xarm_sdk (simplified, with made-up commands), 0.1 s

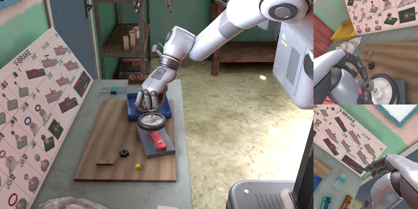R 575 -193 331, 0 0 -100, 100 0 0, 96, tips 17 -13 122, 29 106 123, 6 107 125, -18 107 121. L 570 155 108, 1 2 -100, -62 -78 -2, 12, tips 17 -26 108, 26 -65 109, 6 -44 65, -13 -42 58. Camera 522 952 581, 4 -87 -49, -100 -3 -1
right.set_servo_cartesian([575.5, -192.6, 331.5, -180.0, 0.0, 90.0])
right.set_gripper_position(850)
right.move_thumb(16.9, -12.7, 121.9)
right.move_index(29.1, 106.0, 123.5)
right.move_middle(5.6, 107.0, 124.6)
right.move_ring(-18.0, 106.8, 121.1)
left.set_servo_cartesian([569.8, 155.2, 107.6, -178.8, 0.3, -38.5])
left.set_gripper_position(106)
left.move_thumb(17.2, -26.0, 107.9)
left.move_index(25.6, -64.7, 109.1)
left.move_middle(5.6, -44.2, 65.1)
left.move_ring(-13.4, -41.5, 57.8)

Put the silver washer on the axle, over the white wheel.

left.set_servo_cartesian([569.9, 155.2, 104.4, -178.8, 0.3, -38.5])
left.set_gripper_position(0)
left.move_thumb(18.0, -27.2, 106.5)
left.move_index(25.5, -61.3, 107.4)
left.move_middle(5.6, -44.2, 65.0)
left.move_ring(-13.3, -41.6, 57.8)
